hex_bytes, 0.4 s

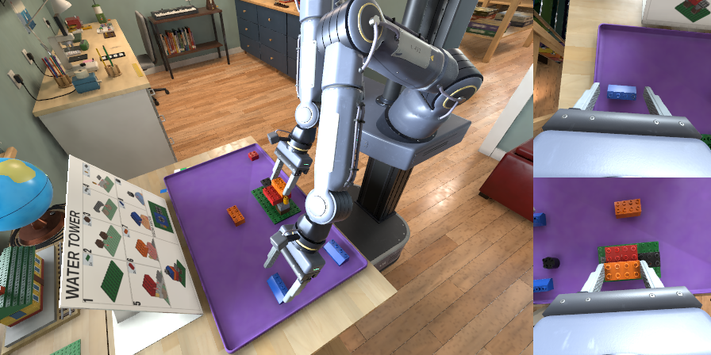R 5 535 536, -40 89 -22, -48 0 88, 62. L -11 563 258, -46 85 -25, -47 0 88, 79. Base. Camera 625, -5 69 73, 100 7 0

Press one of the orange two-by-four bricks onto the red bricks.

82C7F878C7F18387F94E48037FF80A800800800474800800800
